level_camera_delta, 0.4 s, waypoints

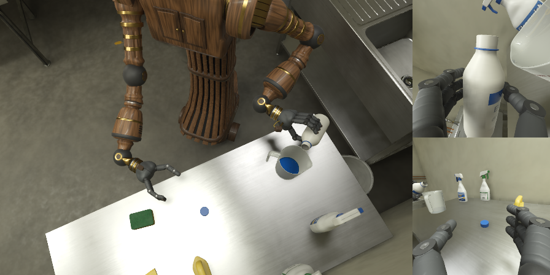R -202 1172 239, 86 0 -52, -52 0 -86, 94, tips 0 -57 145, 23 55 147, 0 55 147, -23 55 147. L 365 1119 427, 81 0 -58, -23 92 -32, 63, tips 0 44 145, 23 -36 146, 0 -36 146, -23 -36 146. Camera 2191, -4 94 35, 100 5 0

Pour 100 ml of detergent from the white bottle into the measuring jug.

R500500500500500500501t500500500i500500500m500500500r500500500 L509516513473500520485t500472494i500514497m500515497r500515497
